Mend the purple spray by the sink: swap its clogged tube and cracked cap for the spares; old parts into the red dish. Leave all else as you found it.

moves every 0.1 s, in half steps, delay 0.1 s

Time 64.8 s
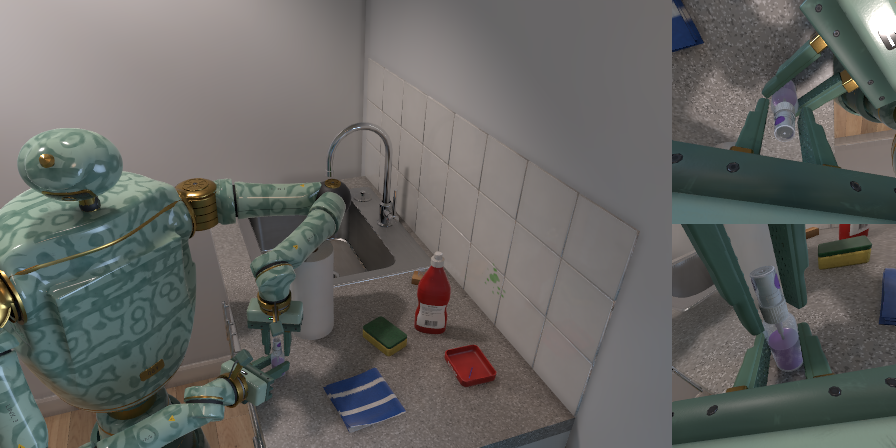C531 R468721467560526576578500438030e370714395 L466712467500600500400500502032e495652533

L500498500500406500500
L499498502503406499500
L498500499503406499500
L500500500500406500500
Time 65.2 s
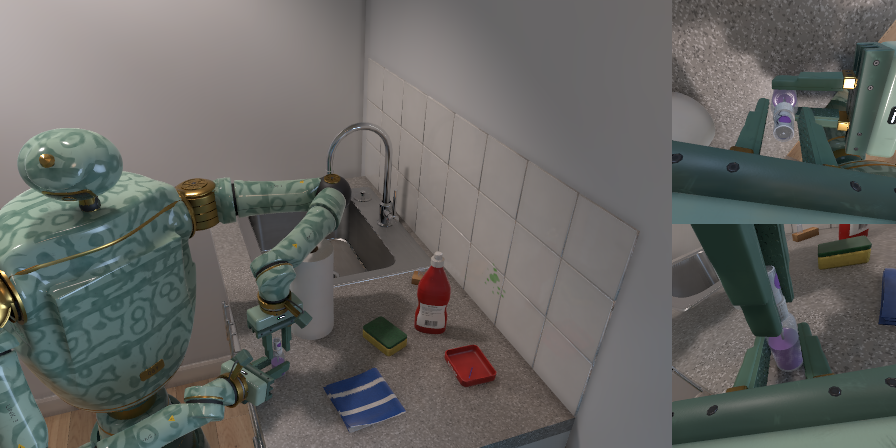C531 R468721467560526575578500438030e370714395 L466712467500600500423500437032e496648533

L500498500500408500500
L499498502502408501500
L498498499502424501500
L500494500500456500500
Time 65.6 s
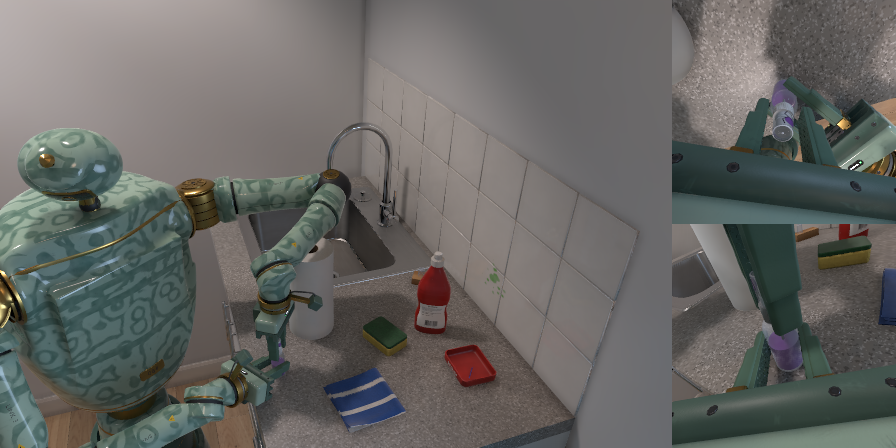C531 R468721467560526575578500438030e370714395 L466712467500600500480500402032e495645532

L500488500500476500500
L497482501500476500500
L498480499500476500500
L500484500502482501500
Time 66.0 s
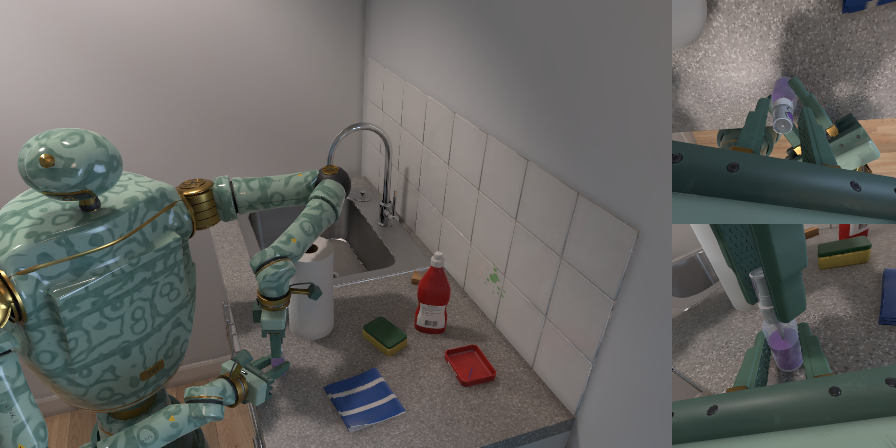C531 R468721467560526575578500438030e370714395 L466709467500600499502499400032e495642532

L500490500502490501500
L500496500500496500500
hold
hold
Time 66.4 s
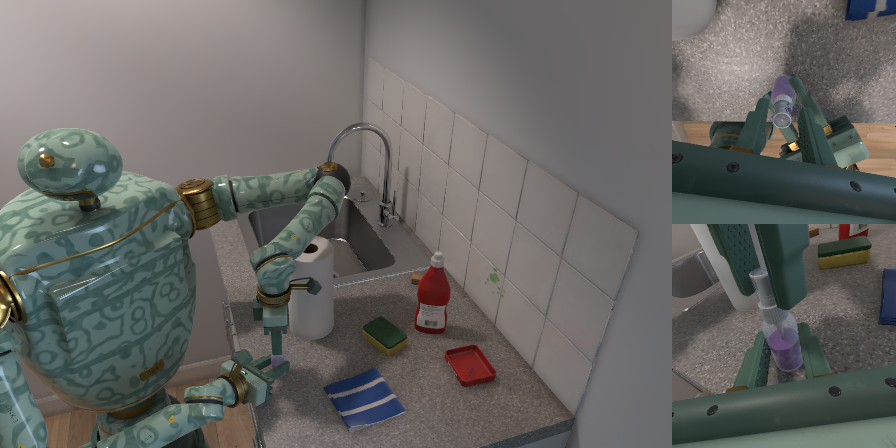C531 R468721467560526575578500438030e370714395 L466707467500600500509500400032e495640532

L499500502500500500478
hold
hold
hold
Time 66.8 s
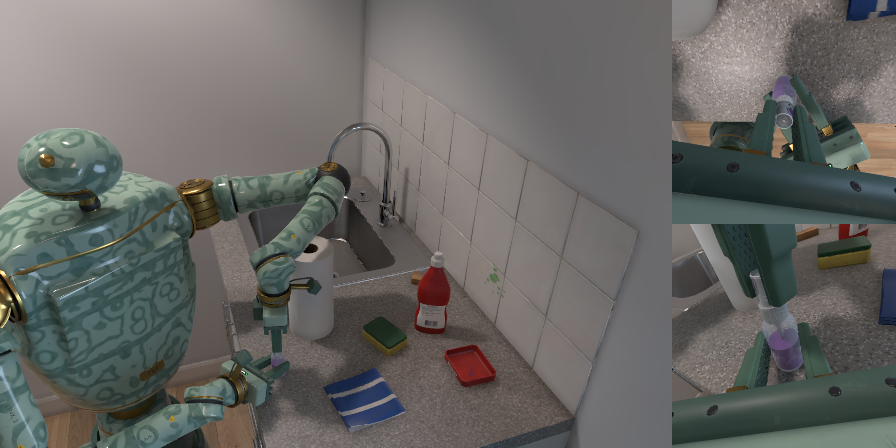C531 R468721467560526575578500437030e370714395 L466708467500600500509500400018e495640533

L498498499
L498494499
L498484499
L498470499
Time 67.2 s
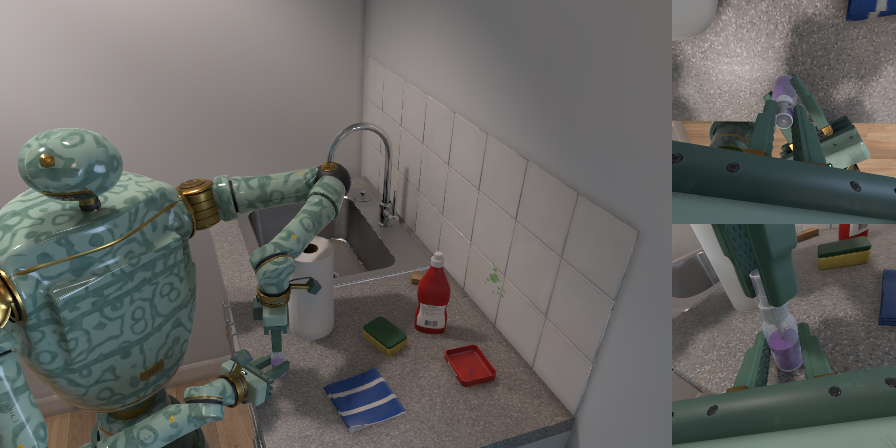C531 R468721467560525576578500438030e370714395 L466707467500600500509500400018e495640532

L509462499501498498500
L524462499502494496500
L551470497501486492500
L579482497503478486500
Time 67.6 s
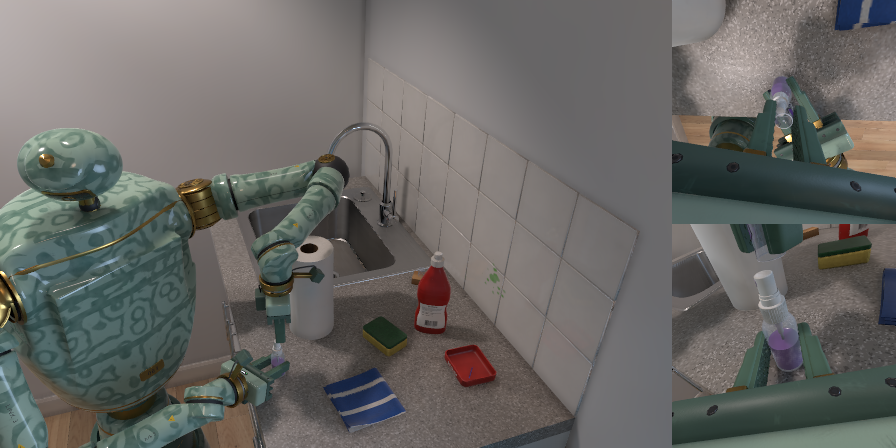C531 R468721467560526575578500438030e370714395 L469699466502600500512500401018e494636534

L598492497503472482500
L608496494502470479500
L611498493501468477500
L613498494499468476500
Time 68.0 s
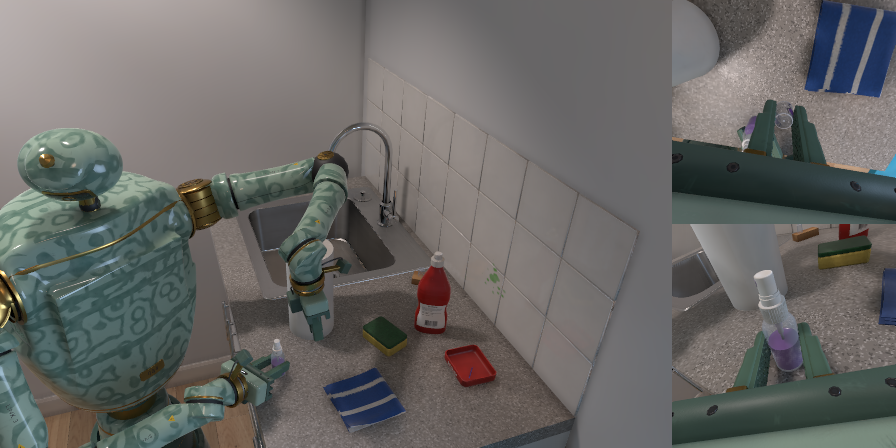C531 R468721467560526575578500438030e370714395 L491698465514599504533499406018e494635535

L613500494499470476500
L611502498498470478500e502500486
L611508502496470477500
L610516506495470474500
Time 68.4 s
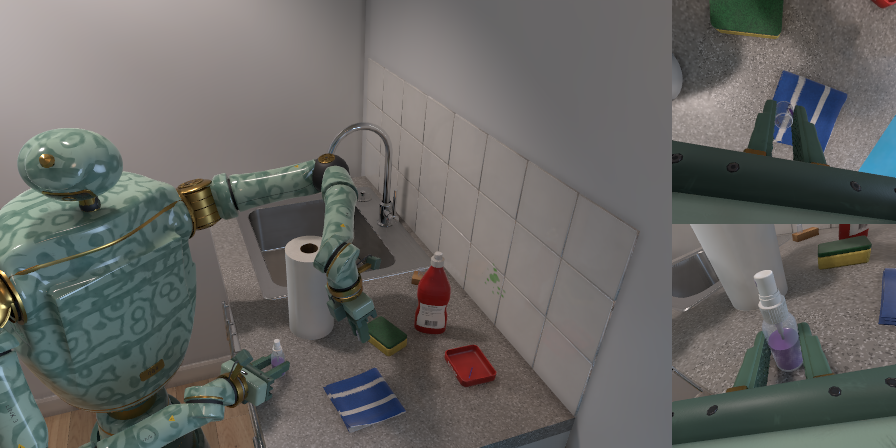C531 R468721467560526575578500438030e370714395 L515698464528596507553491416018e494635532

L608524509493472474500
L610526512493472475500
L609526514491472475500
L607528513491474475500
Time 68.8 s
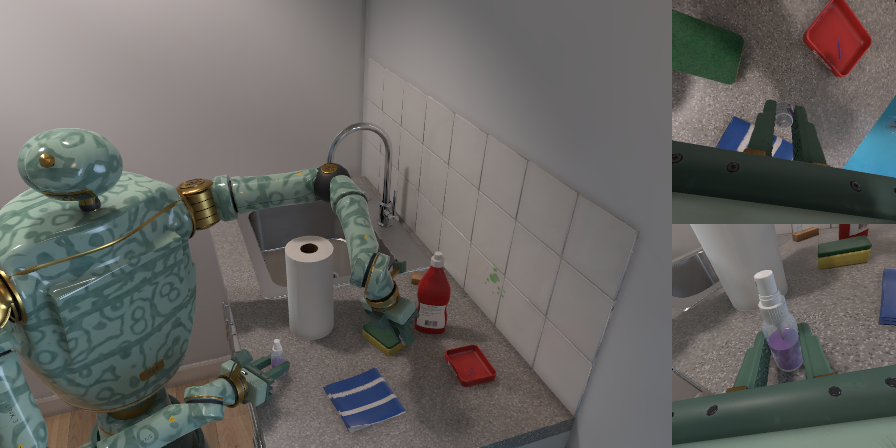C531 R468721467560526575578500437030e370714395 L538703466542590511567478430018e495639530

L605528512491474475500
L601526513490476477500
L584520510489480478500
L558514506492486484500
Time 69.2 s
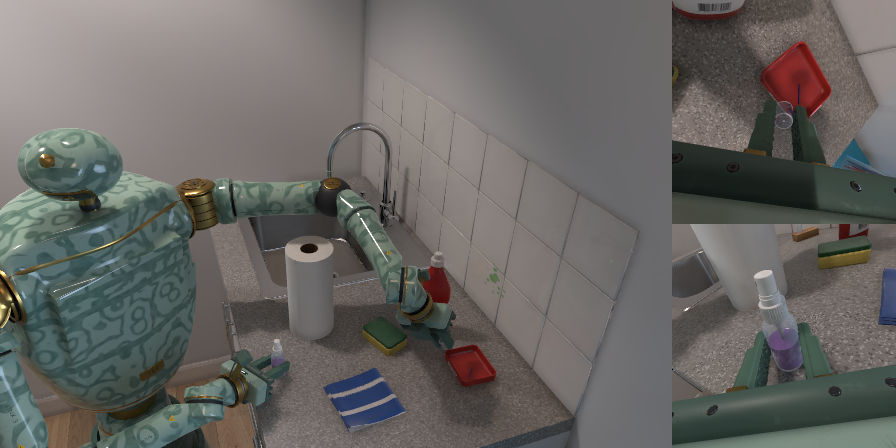C531 R468721467560526575578500438030e370714395 L560709469553584514574462445018e496646524

L533508503496494490500
L513502499498498495500
hold
L498500499
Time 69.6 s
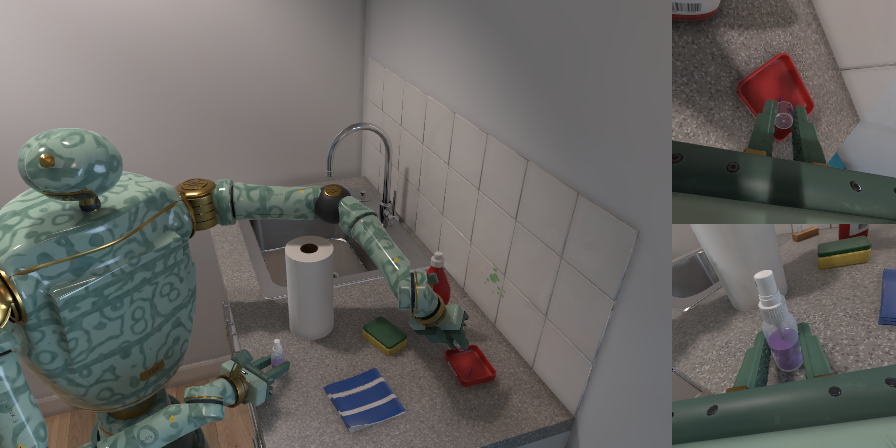C531 R468721467560526575578500438030e370714395 L567710469558581514574455450018e496649521

hold
hold
Le500490496
Le500484494
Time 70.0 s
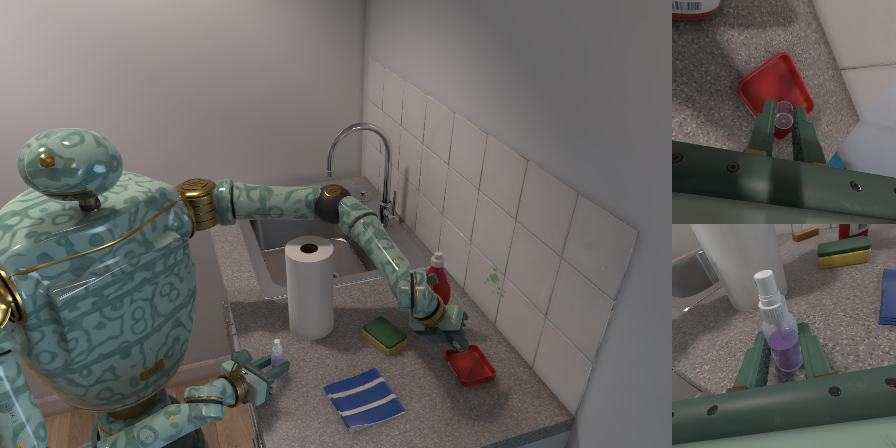C531 R468721467560526575578500438030e370714395 L567710469558581514574455450018e496649521

Le500476489
L498500499e497468486
Le497470486
Le498480488
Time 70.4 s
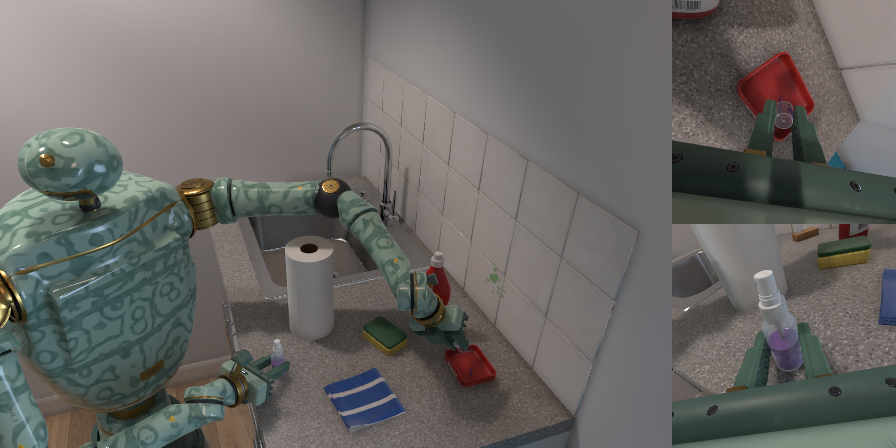C531 R468721467560526575578500438030e370714395 L567710469558580514574455450018e496644519

hold
hold
hold
L500500500502504501500
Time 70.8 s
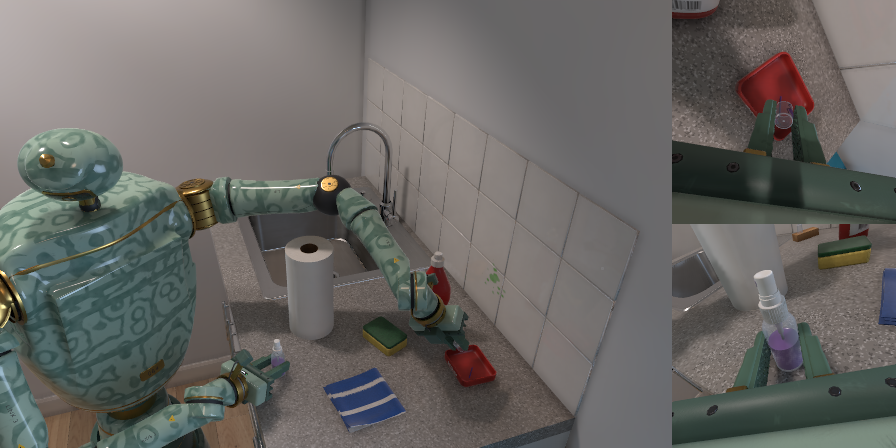C531 R468721467560526575578500438030e370714395 L567710469558580514574455450018e496641518

L500504500506510502500
L501508503510518502500e502516512
L501510503512526503500
L503510503514530503500
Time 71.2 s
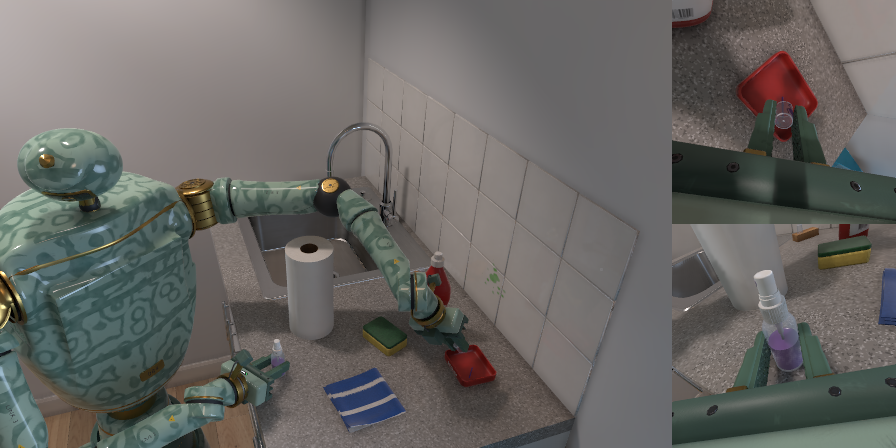C531 R468721467560526575578500438030e370714395 L567711469558581513569460440018e496642518

L503510503516532504500
L502512501516532504500
L502512501516532504500
L503512503516532504500
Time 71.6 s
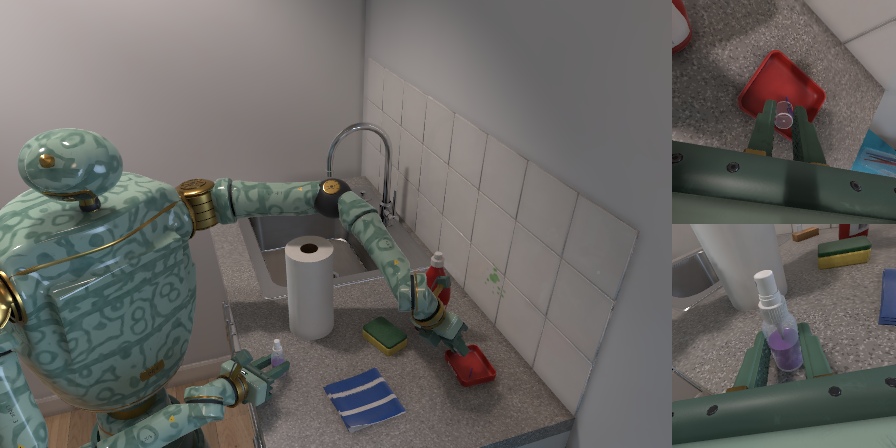C531 R468721467560526575578500438030e370714394 L567714469557581508554470422018e496645521

L503512503516532504500
L501512503516532502500
L502512501514532502500
L502514501514532502500
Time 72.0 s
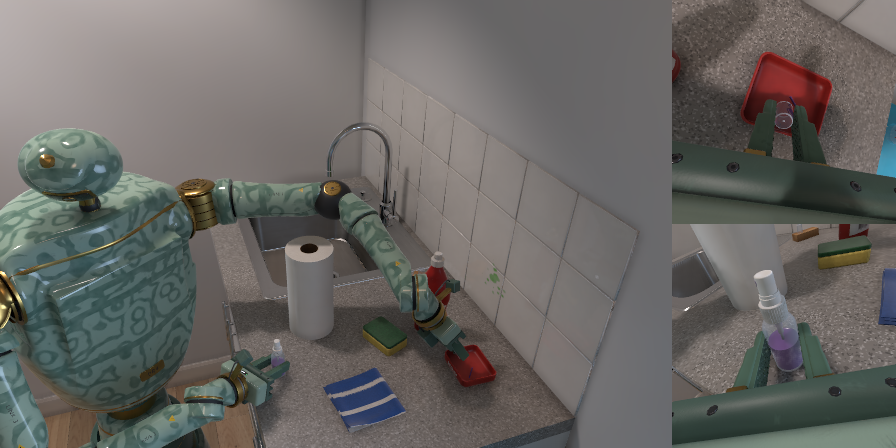C531 R468721467560526575578500438030e370714394 L568717470557582505534482408018e496646522

L501514503514530502500
L501518503511522500500
L502522501506516500500
L500520500
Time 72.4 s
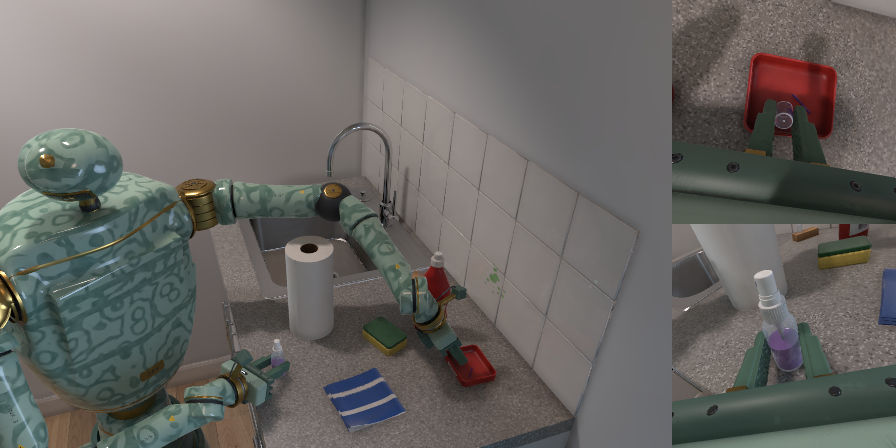C531 R468721467560526575578500437030e370714394 L568721470557582502516491402018e496648523

L500512500502502501510
L499506502
hold
hold
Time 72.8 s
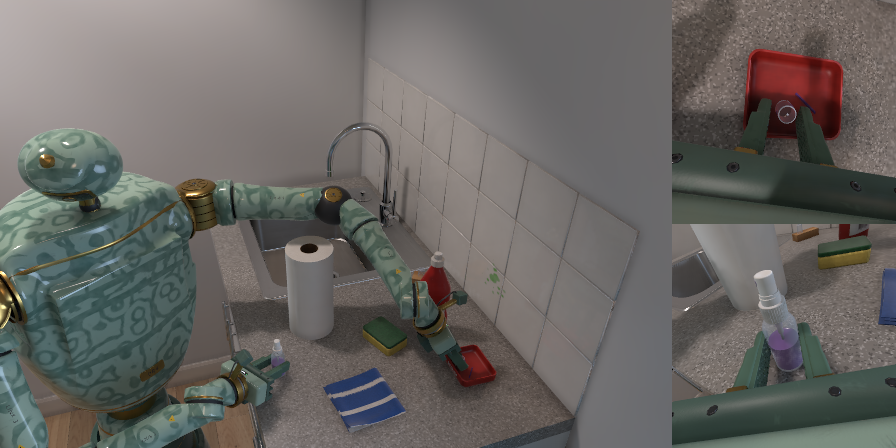C531 R468721467560526575578500438030e370714394 L569724470556583502513493401028e496650523

L498498499
L494490500
L489480500e499480508
L484464502
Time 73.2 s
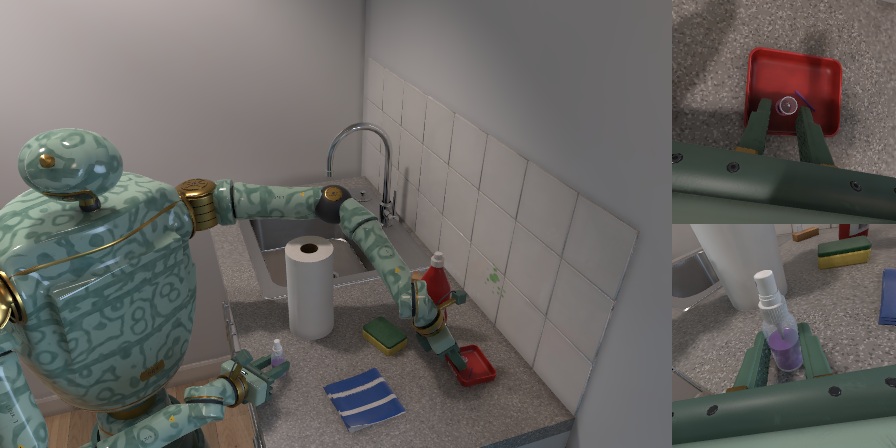C531 R468721467560526576578500438030e370714394 L568723470556583502513493401028e496650523

L474452505500500500504
L463448517499498502500
L455448531498496506500
L444450547499496508500
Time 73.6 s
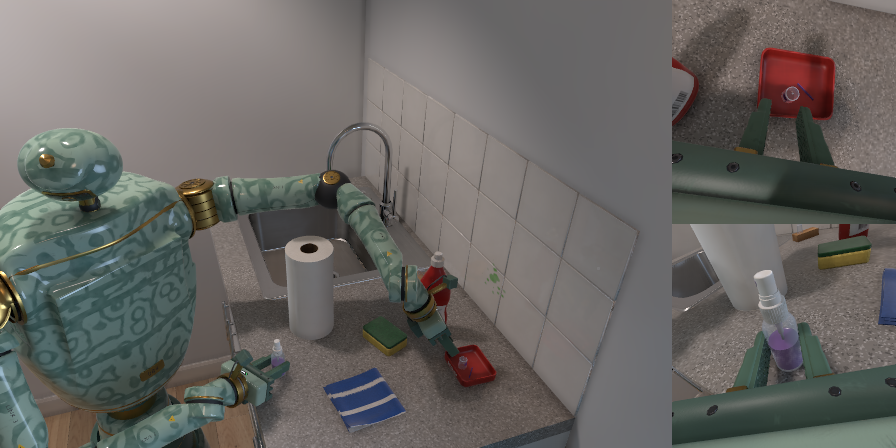C531 R468721467560526576578500438030e370714395 L562713473556583502514492401028e496643529

L437452559501496509500
L432452565501494509500
L432452565501492509500e470482580
L432454565501494509500e467490575
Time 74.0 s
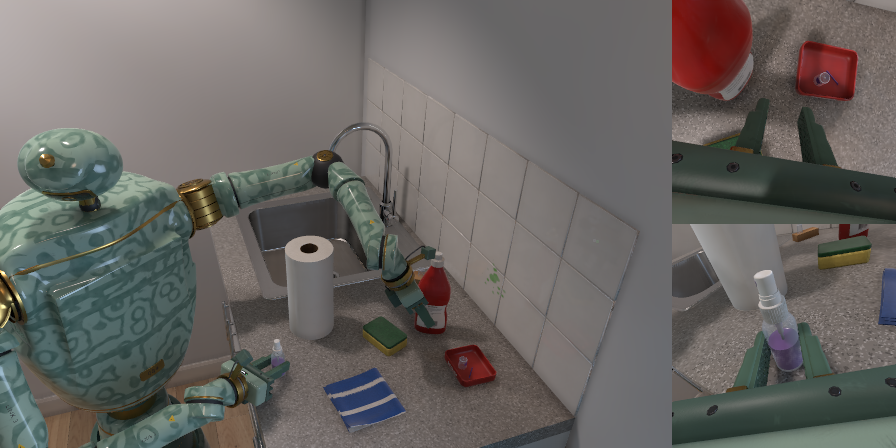C531 R468721467560526576578500438030e370714395 L548702485552586503518492402032e492638546

L432454565500494511500e463496576
L432456565500492511500
L437456565501492509500
L450466566501494509500
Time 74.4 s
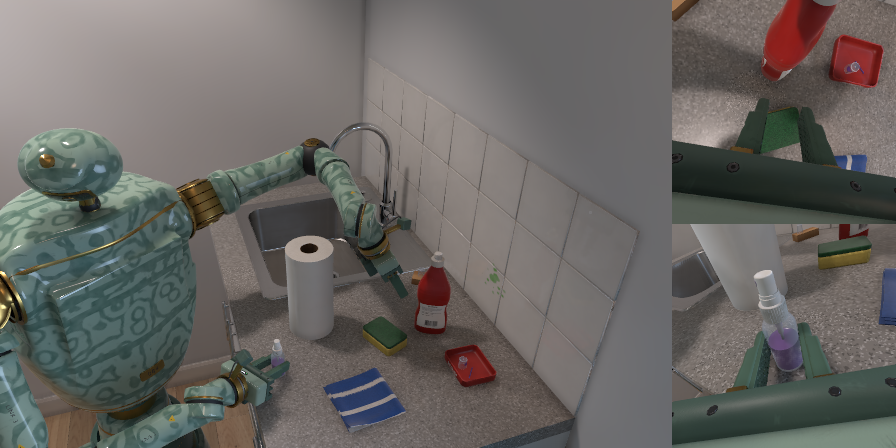C531 R468721467560526576578500438030e370714395 L534692499546588505524493403032e484638563

L468480569500494511504
L501506572503494510500
L529526572503494510500
L545540574501492509500
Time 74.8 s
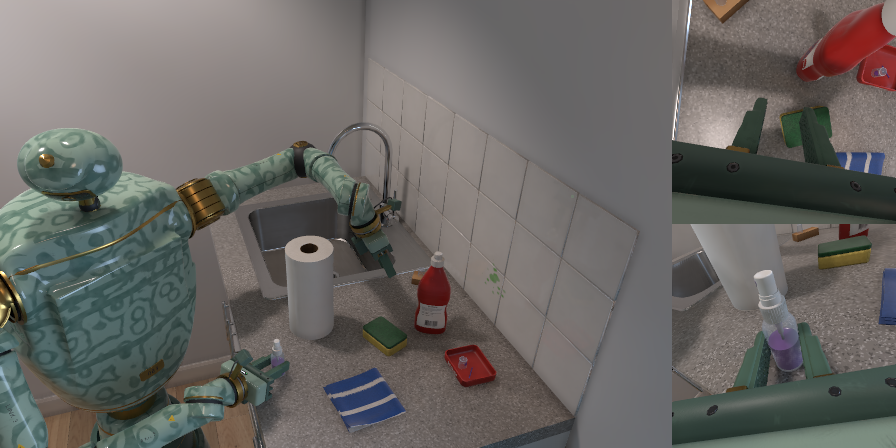C531 R468721467560526575578500437030e370714394 L531690514541591507528495404036e476645575

L551544577500492506500
L551546577501494507500
L552544575501494507500
L554544574500492506500
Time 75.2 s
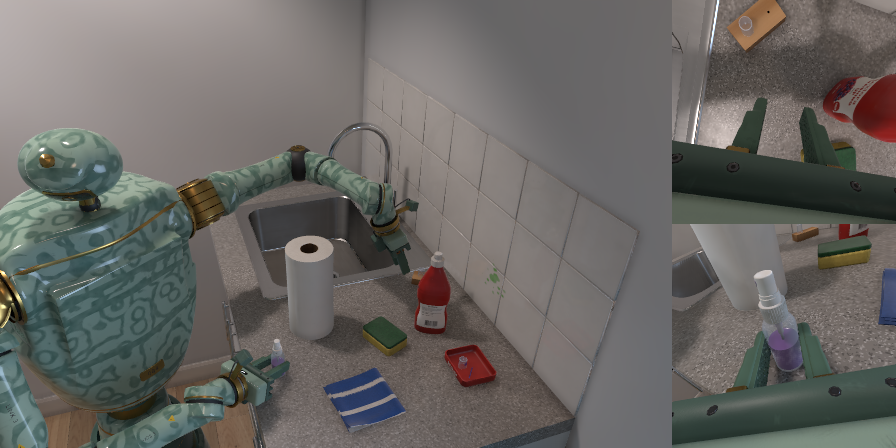C531 R468721467560526575578500437030e370714394 L542700530534594509533497406036e473649578

L554544576500492504500
L551542572500494504500
L547538566500494504500
L536528549501496503500
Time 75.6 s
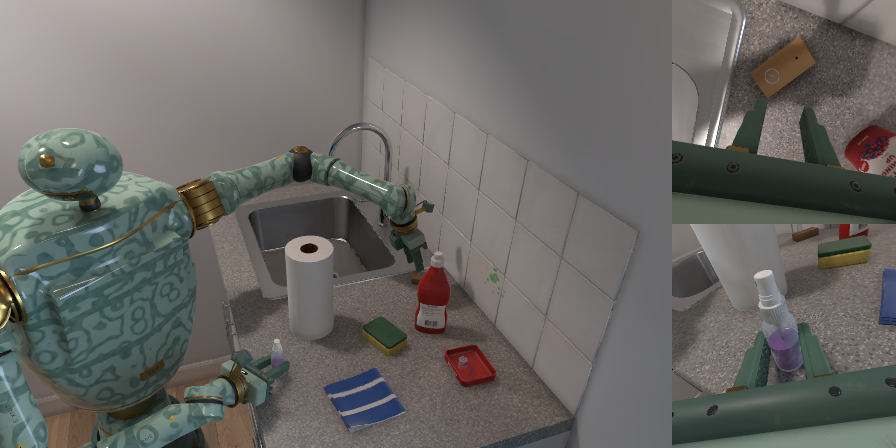C531 R468721467560526575578500437030e370714394 L553709546528595510538499407036e474649577

L523516533502498501500
L511506515
hold
hold
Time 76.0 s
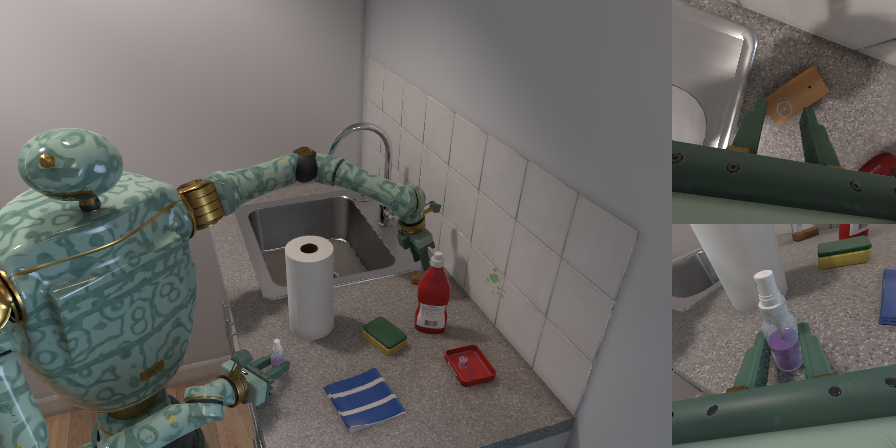C531 R468721467560526575578500438030e370714394 L557713552527596511539500408036e477648574

L500498500
hold
hold
hold
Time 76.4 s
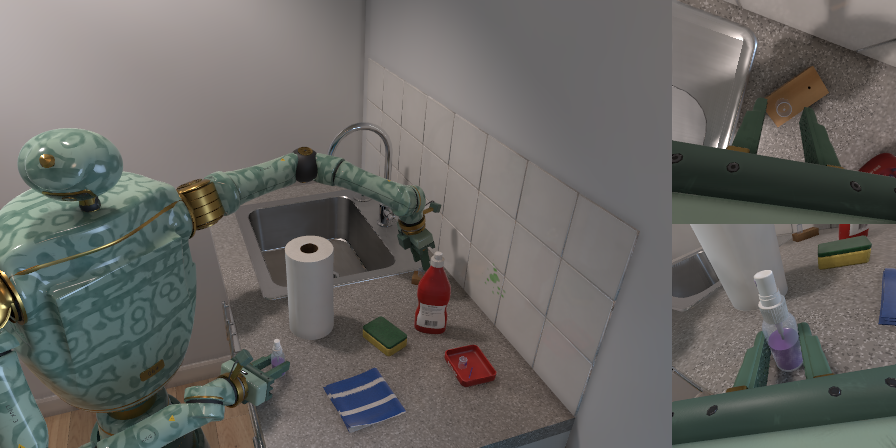C531 R468721467560526575578500438030e370714395 L558713552527596511539500408036e477648574

hold
hold
L501500498
hold
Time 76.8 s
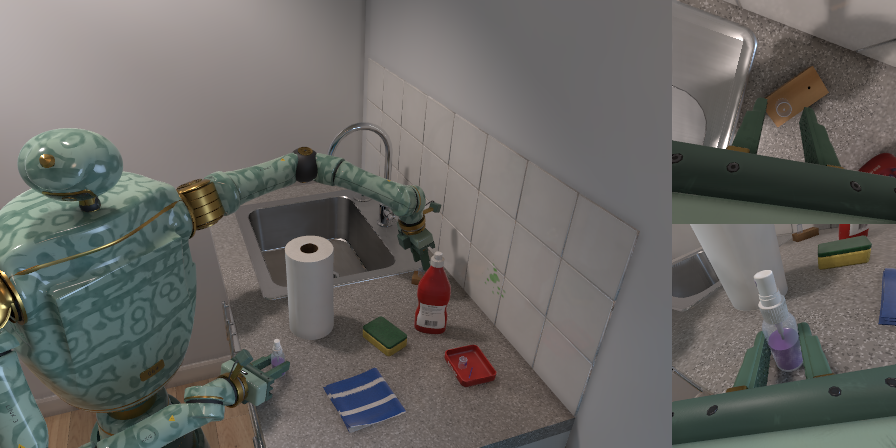C531 R468721467560526575578500438030e370714395 L558713552527596511539500408036e477648574

hold
hold
L500506500
L500514500
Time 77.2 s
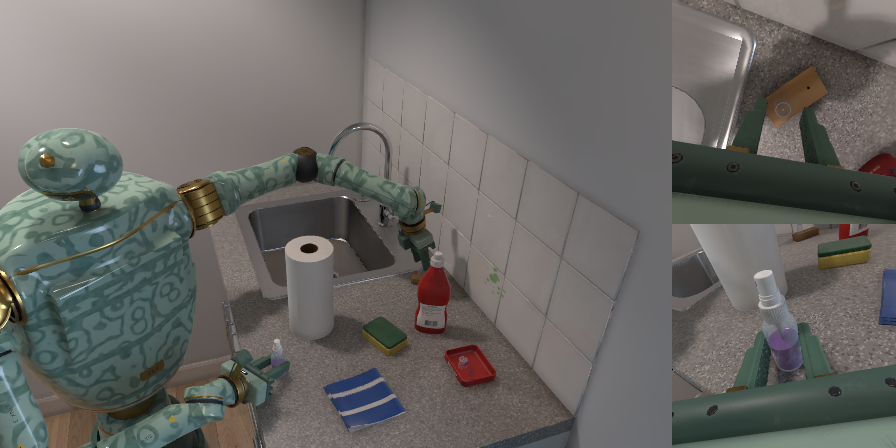C531 R468721467560526575578500438030e370714395 L558713551527596511539500408036e477648574

L500524500
L500530500
L499526502
L499516502
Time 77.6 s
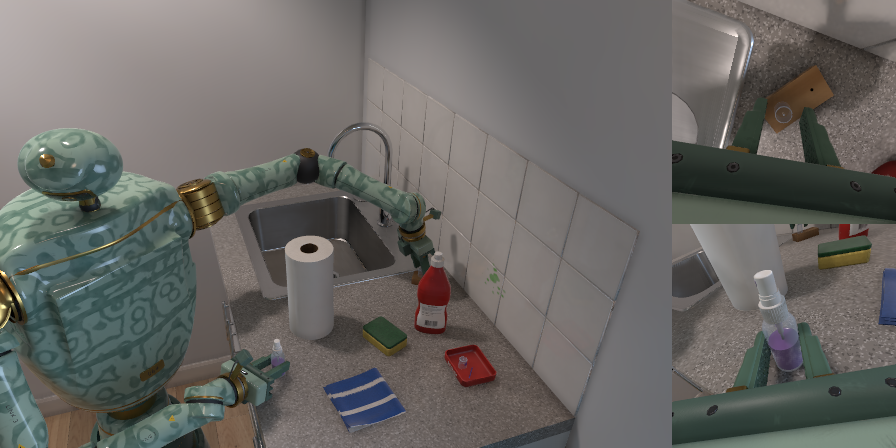C531 R468721467560526575578500438030e370714394 L558719551527596512539500408036e478649573

L500506500
L500502500
hold
L498498499500498500474
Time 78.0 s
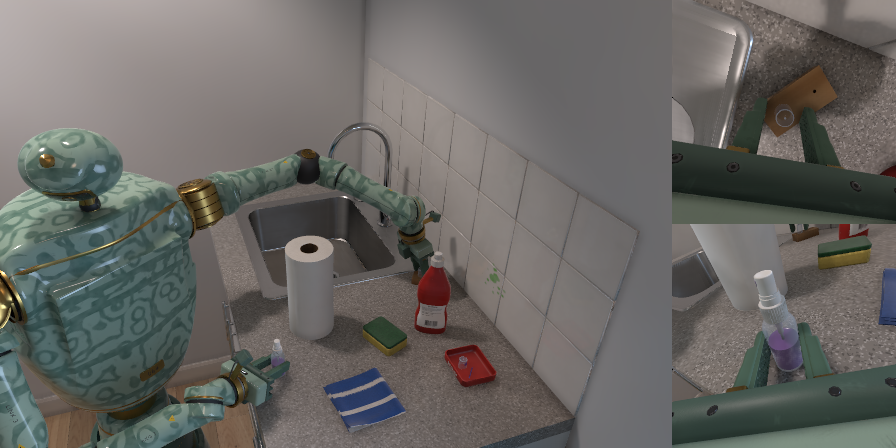C531 R468721467560526575578500438030e370714394 L558720552527596511539500408036e478649573

L498498499
hold
hold
L500498500
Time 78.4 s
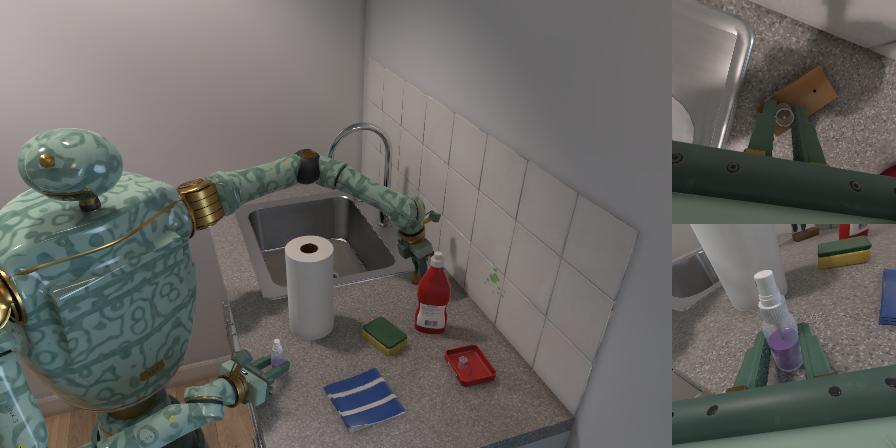C531 R468721467560526575578500438030e370714395 L558720551527596512540500408017e478649573

L500488500
L498476499500502500500
L495460491500506500500
L489450480501510503500
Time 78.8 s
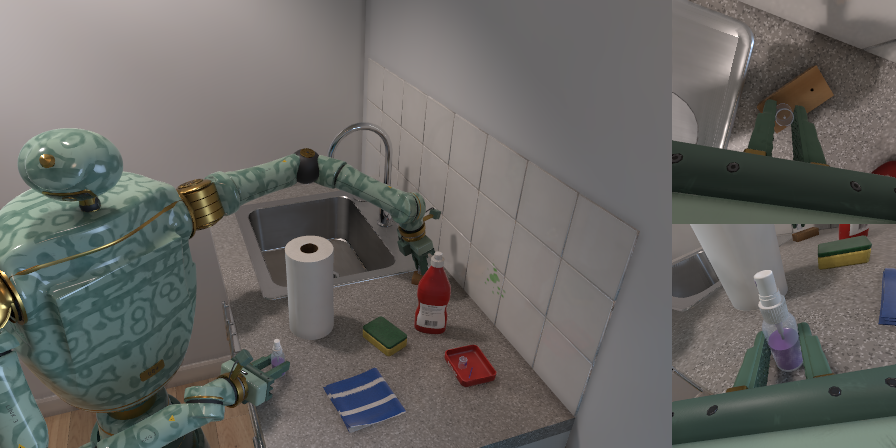C531 R468721467560526575578500438030e370714394 L558717551527596511539500408018e478649573

L480448464502518505500
L472452448501526507500
L467456437503532510500
L463460431503536510500
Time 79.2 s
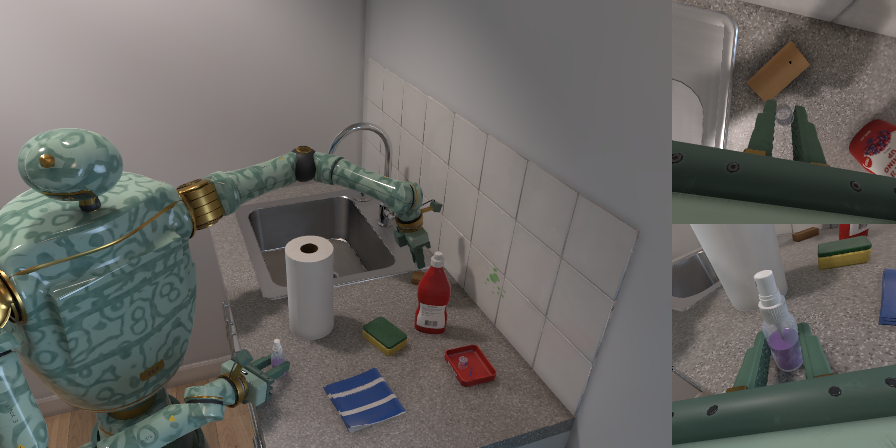C531 R468721467560526575578500438030e370714395 L553706543525596509524502403018e476648575

L461460430501536509500
L463458431501536509500
L464458429501536509500
L462460429501536509500
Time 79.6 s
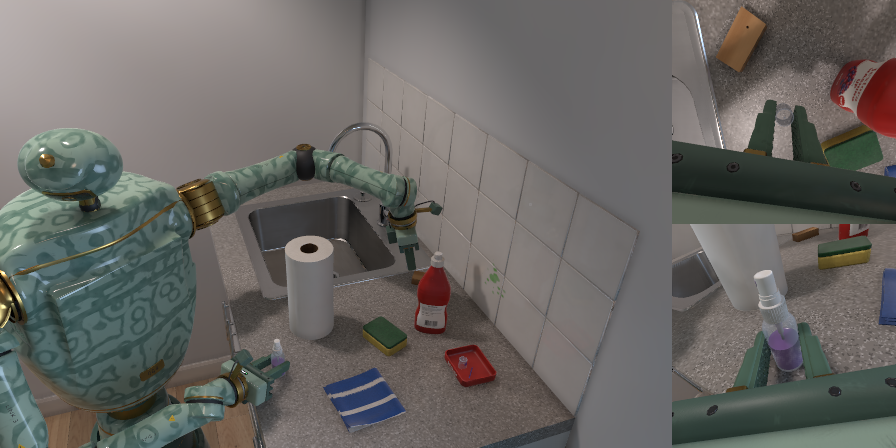C531 R468721467560526575578500437030e370714395 L545697528521598504498505400018e477646573

L462460429499538508500
L463458431500538506500
L463458431498536506500
L463460431498536506500
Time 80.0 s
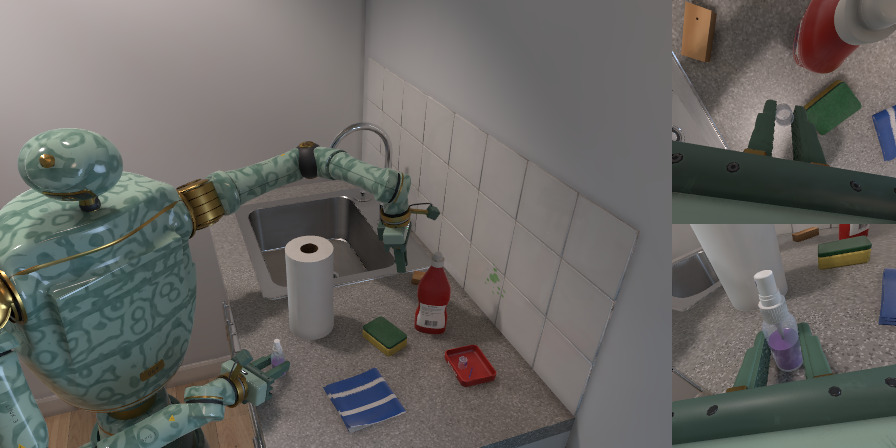C531 R468721467560526575578500438030e370714395 L537689513517599499471504404018e480643569

L463458431498536506500
L463458431498536506500
L460464434498536504500
L456472437497536503500e510476476
